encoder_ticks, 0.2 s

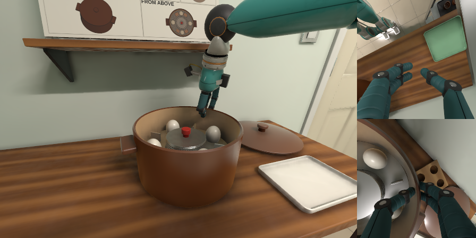R joints 82 53 -70 85 72 -76 96, 597 -210 124, 31 -4 -95, 67 -70 25, 1, tips 0 -10 144, 12 7 147, -12 8 146. L joints 72 87 -54 117 -81 91 110, 391 322 208, 0 -1 -100, 47 88 -1, 16, tips 0 17 146, 12 -16 147, -12 -16 146. Torso joints 482. Base. Head -14 22. Camera 200 -23 274, 90 -23 -38, -24 -97 0
2981,2648,1247,3013,2863,1180,3146,1,0,-10,144,12,7,147,-12,8,146,2870,3037,1430,3380,1127,3081,3303,16,0,17,146,12,-16,147,-12,-16,146,482,0,0,2048,1888,2298

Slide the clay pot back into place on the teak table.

2978,2657,1249,3062,2859,1159,3204,0,0,14,130,12,-16,134,-12,-14,134,2867,3041,1430,3381,1128,3078,3301,16,0,17,146,12,-16,147,-12,-15,146,482,0,0,2048,1889,2298
